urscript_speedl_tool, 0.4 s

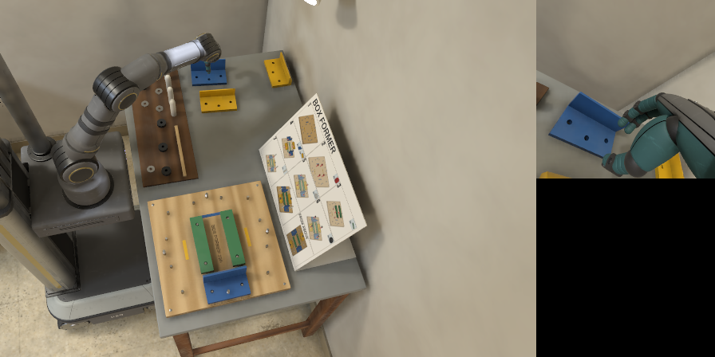R -72 1257 1094, 0 100 -2, 16 2 99, 38, tips 13 14 104, 19 64 105, 5 65 105. Base. Camera 1375, 8 88 47, 100 -9 0

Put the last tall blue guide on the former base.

speedl(in_tool([0.024, 0.106, 0.048, 0.00, 0.00, -0.42]), a=5)
rq_move(135)
set_thumb([0.000, 0.000, 0.000])
set_index([0.000, 0.000, 0.000])
set_middle([0.000, 0.000, 0.000])
set_base([0.000, 0.000, 0.000])
